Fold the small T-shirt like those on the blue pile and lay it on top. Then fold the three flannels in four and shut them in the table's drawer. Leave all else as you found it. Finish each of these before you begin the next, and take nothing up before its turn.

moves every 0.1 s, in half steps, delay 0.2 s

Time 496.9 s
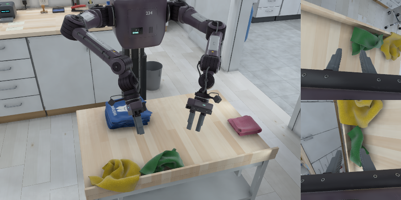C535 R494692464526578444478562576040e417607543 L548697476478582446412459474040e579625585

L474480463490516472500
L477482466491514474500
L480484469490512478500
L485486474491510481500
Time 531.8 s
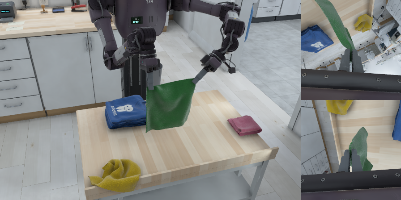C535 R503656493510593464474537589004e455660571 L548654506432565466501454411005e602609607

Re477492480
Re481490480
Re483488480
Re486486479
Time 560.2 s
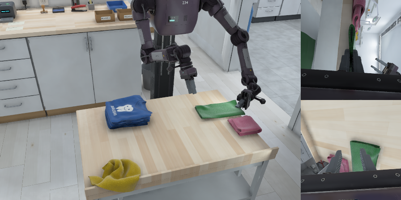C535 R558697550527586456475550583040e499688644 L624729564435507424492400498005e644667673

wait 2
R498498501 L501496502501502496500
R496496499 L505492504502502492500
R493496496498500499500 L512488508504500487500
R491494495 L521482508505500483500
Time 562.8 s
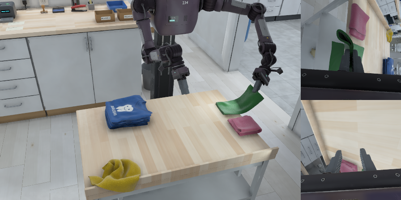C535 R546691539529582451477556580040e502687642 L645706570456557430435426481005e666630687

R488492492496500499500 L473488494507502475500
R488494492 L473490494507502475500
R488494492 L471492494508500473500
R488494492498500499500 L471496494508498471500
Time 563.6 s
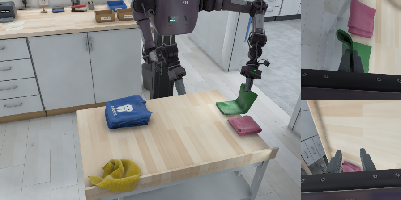C535 R542688535530580449477558578040e503686640 L634703567482577438412460475005e665624680

R492496498 L480496496507500477500e486484456
R494498498498500499500 L486498498504500485500
L492496500
hold
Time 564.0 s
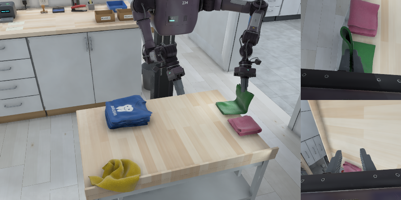C535 R540688533530580448478559578040e504685640 L629703565497582442406478473005e662621671

hold
L498498501
hold
hold
L496500501
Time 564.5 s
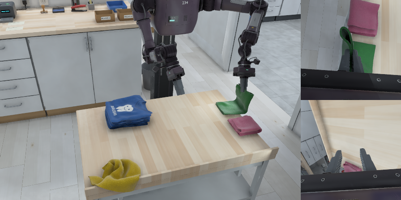C535 R540688533530580448478559577040e503685640 L629703565498582443406479473005e662620669

hold
hold
hold
L494500500502500494500
L490502499503500488500
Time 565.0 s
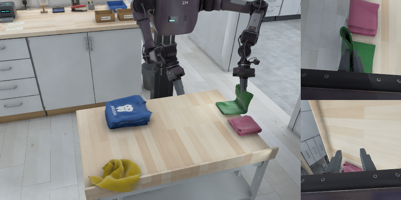C535 R540688533530580448478559577040e503685640 L628703565498582443406479473005e661620669

L484504497505498483500
L480508498507498477500
L476510495508500471500
L474510495509500469500
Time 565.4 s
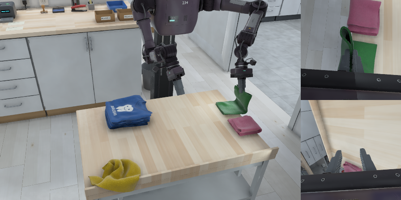C535 R540688533530580448478559577040e503685640 L626704565508584446404491472005e658620662

L474510497508498473500
L474512497507498475500
L476512497507500477500
L478512498506500479500
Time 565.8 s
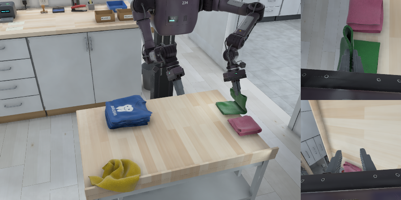C535 R540688533530580448478559577040e503685640 L621707563523584450405510472005e651620652

L478514498505500483500
L476516497505500483500
L476518497503500482500
L478518498504500485500
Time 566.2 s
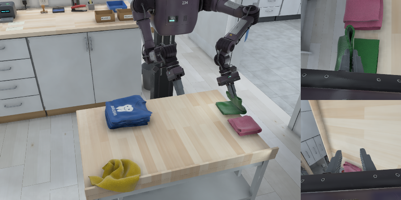C535 R540688533530580448478559577040e503685640 L616711562537581454407526473005e639622641

L480518496504500485500
L480518496504500487500
L478518498503500488500
L478518498503500488500
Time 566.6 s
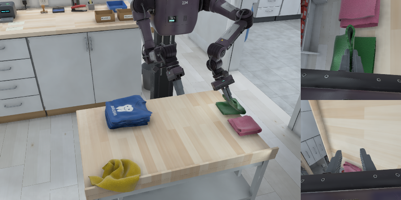C535 R540688533530580448478559577040e503685640 L611715561545578457411537474005e629626634

L478522498504500487500
L478522496504500487500
L478520496501500488500
L482518497501500490500
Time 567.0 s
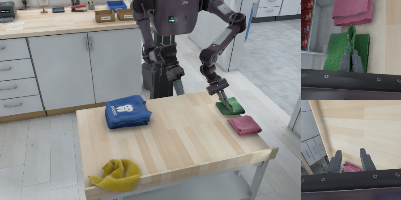C535 R540688533530580448478559577040e503685640 L606720560552575459415546475005e619630630

L488512499502500494500
L492508500501500496500
hold
hold
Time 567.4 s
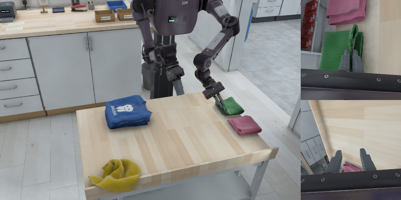C535 R540688533530580448478559577040e503685640 L603723558556572460417550475005e612634628

hold
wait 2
L501498504
L503498505
L503500503
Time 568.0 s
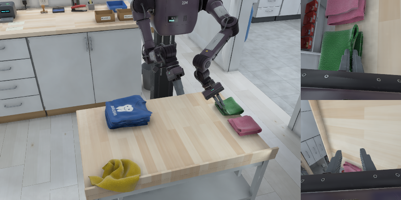C535 R540688533530580448478559577040e503685640 L603724559556572459417550475005e612634628

L503500503
hold
hold
L501498502500500500525
hold
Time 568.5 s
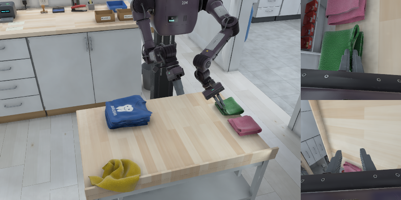C535 R540688533530580448478559577040e503685640 L603724559556572459417550475005e612634628

hold
hold
hold
hold
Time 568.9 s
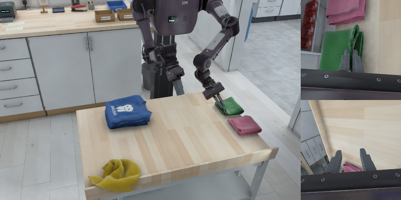C535 R540688533530580448478559577040e503685640 L603724559556572459417550475009e613634628

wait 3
L499498502
L498496501
L498494501
L499494502
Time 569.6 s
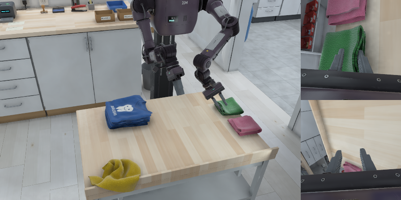C535 R540688533530580448478559577040e503685640 L604724559556572460417550475030e612634628

L499494502
L495492503502500501503
L487490502
L477486502499500502500
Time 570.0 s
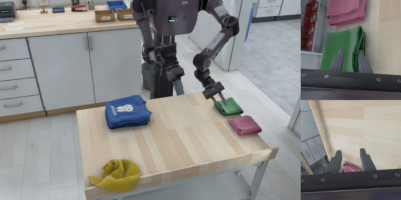C535 R540688533530580448478559577040e503685640 L603723559556572460417550475030e612633628

L466482501497500503500
L464480502
L471478506499500504500
L479472508498500508507e501478496
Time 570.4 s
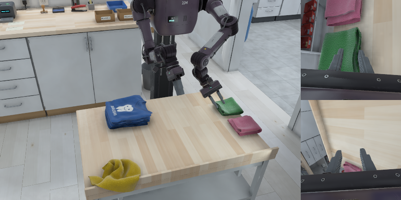C535 R540688533530580448478559577040e503685640 L598720558555573459416549475033e610632628

L488462511499500512500e515460498
L494452513499500518500e534446504
L496440515497498526500e552432509
L493432517497498532500e559426519
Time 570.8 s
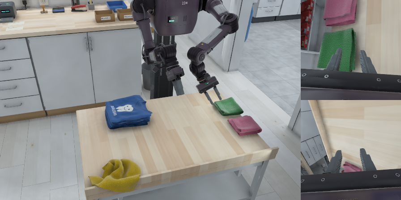C535 R540688533530580448478559577040e503685640 L593713560549576458413542475040e613624627

L491428518498498535500e564434529
L491428518496498534500
L492432514496498534500
L493444510498498529500
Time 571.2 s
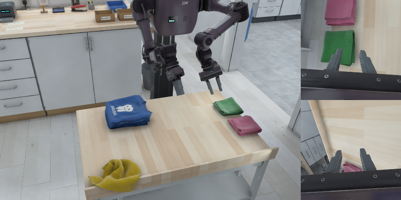C535 R540688533530580448478559577040e504686640 L591698563530585457406520473040e628610633

L496458507498500520500
L496476505499500512500
L497488503
hold
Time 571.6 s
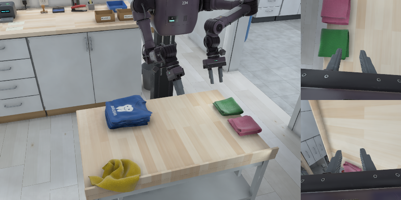C535 R540688533530580448478559577040e503686640 L590687565514588455404501472040e637607640

L499498502500500500500
hold
R499496502
R504492501
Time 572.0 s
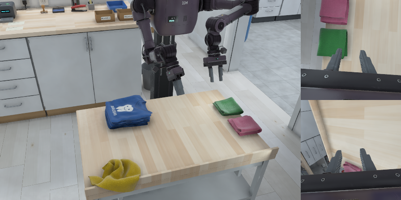C535 R540688533530580448478559577040e503686640 L590687565513588455404500472040e637607640

R513482498496498501500
R523470494491496504500
R532456491488494505500
R542446491486494504500
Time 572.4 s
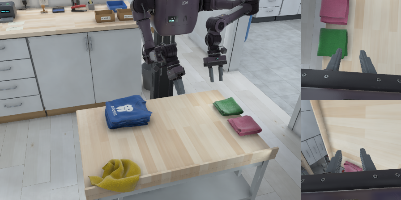C535 R542686533530579447477560577040e503685639 L590687565513588455404500472040e637607640

R550438492484492506500e486480456
R558434494481490507500e484474449
R561432497479490508500e482472447
R562432501476490510500e482468447
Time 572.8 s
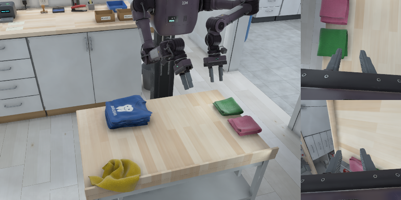C535 R551675530530574440471567569040e501682632 L590687565513588455404500472040e637607640

R563436506475488514500e479462444
R560442509475488516500e477454443
R553454511475490516500e474450445
R545466509476492518500e471444444
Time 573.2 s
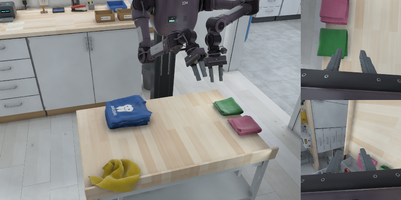C535 R564661530529566430460574553040e496675620 L590687565513588455404500472040e637607640

R534480506478492519500e470438445
R529488502478492517500e470434447
R534496504481492509500e470434452
R546504507487488496500e478432460
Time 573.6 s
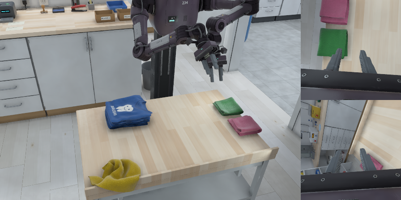C535 R575654531525556421446576537040e490663608 L590687565513588455404500472040e637607640

R556512514494484486500e483430466
R556524516501482482500e486428471
R542538514509484482500e486428475
R520548510517488484500e485430479
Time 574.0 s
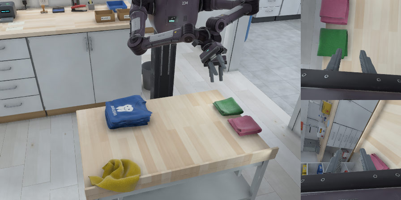C535 R585655532532546417444580523040e484648599 L590687565513588455404500472040e637607640

R498554501522492488500e482430482
R475558493526498491500e484434489
R454556485527506493500e485436494
R441552481526510495500e483438495
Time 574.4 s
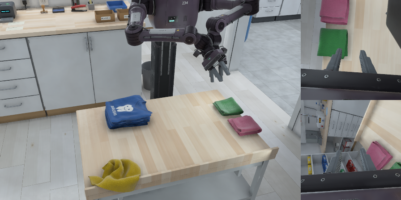C535 R590665534544550425452583527040e480633595 L590687565513588455404500472040e637607640

R430546475528514496500e484442497
R422540473528518498500e487450500
R418534474525522499500e488456505 L499498502
R419528478521522498500e486464504
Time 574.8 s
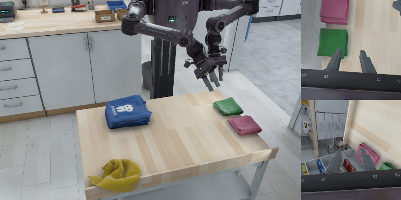C535 R578677529541563434458578547040e475619594 L590687565513588455404500472040e637607640

R424520482520522497500e488468505
R431516486517520499500e494468505
R441512489515516500500e499478502
R454508493513514500500e499486502
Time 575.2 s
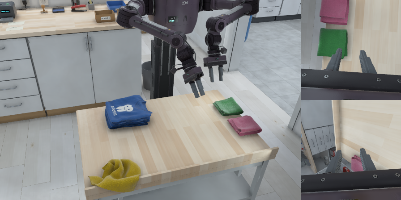C535 R558684523531574440470568567040e471608595 L590687565513588455404500472040e637607640

R468506497508510500500e501488502
R479502500504506499500e504494499
hold
hold
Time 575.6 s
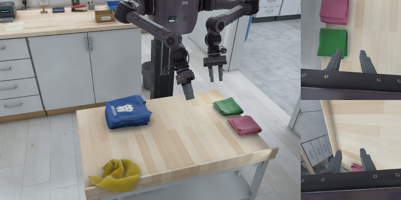C535 R549686521526578443477562575040e469605596 L590687565513588455404500472040e637607640

R501498502
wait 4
R501498504
hold
hold
hold
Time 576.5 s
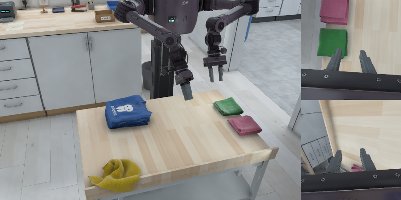C535 R549687521526578444478562575040e469605596 L590687565513588455404500472040e637607640

B501498500
B502492500
R499498502 B504484501
B507476501
B509469500
